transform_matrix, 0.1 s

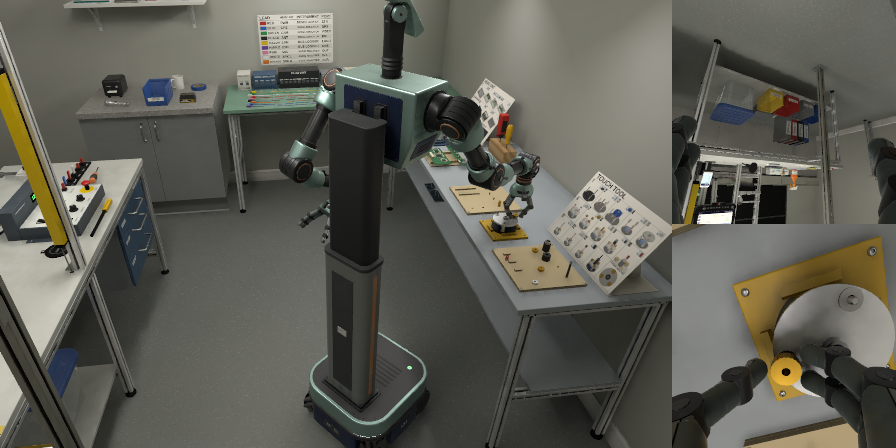R 587 -270 928, 0 0 -100, -60 80 0, 25, tips 0 -22 146, 12 20 147, -12 20 146. L -28 299 882, -76 10 -65, -14 -99 0, 126, tips 0 75 145, 12 -74 147, -12 -74 147. Base. Camera -1138 -912 1964, 60 59 -54, 69 -72 -1
right matrix: -0.800 -0.600 0.003 0.587 -0.600 0.800 -0.001 -0.270 -0.002 -0.003 -1.000 0.928; gripper: 0.025; thumb: 0.000 -0.022 0.146; index: 0.012 0.020 0.147; middle: -0.012 0.020 0.146
left matrix: 0.639 -0.139 -0.757 -0.028 -0.092 -0.990 0.104 0.299 -0.764 0.003 -0.645 0.882; gripper: 0.126; thumb: 0.000 0.075 0.145; index: 0.012 -0.074 0.147; middle: -0.012 -0.074 0.147
base: 0.000 0.000 0.000

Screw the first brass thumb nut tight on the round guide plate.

right matrix: -0.404 -0.915 0.002 0.587 -0.915 0.404 -0.004 -0.269 0.003 -0.003 -1.000 0.927; gripper: 0.024; thumb: 0.000 -0.020 0.146; index: 0.012 0.019 0.147
